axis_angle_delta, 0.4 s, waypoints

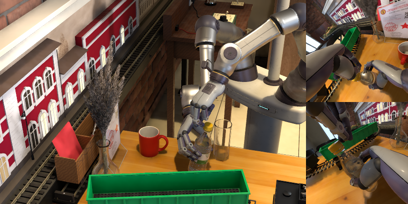R 649 198 856, 3 83 -55, 100 -1 4, 48, tips 13 17 136, 25 79 138, 6 83 137, -15 85 134. L 653 183 972, 2 -1 -100, -99 -10 -2, 0, tips 19 -52 131, 23 -62 139, 5 -54 134, -11 -26 66. Camera 1638 1093 1834, -56 -66 -51, -76 65 -1

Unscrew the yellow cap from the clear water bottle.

right position: 0.0 0.0 0.1; rotation: 0.46 0.88 -0.12 0.7; gripper: 3.3; thumb: 1.0 5.2 -2.0; index: -0.1 -2.4 -0.8; middle: 0.0 -1.3 -0.4; ring: 0.0 -0.8 -0.1
left position: 0.0 0.1 1.0; rotation: 0.53 0.66 0.53 0.3; gripper: 0.5; thumb: -0.3 1.4 0.4; index: 0.0 -0.4 0.0; middle: 0.0 -1.0 0.3; ring: 0.0 -0.2 0.8
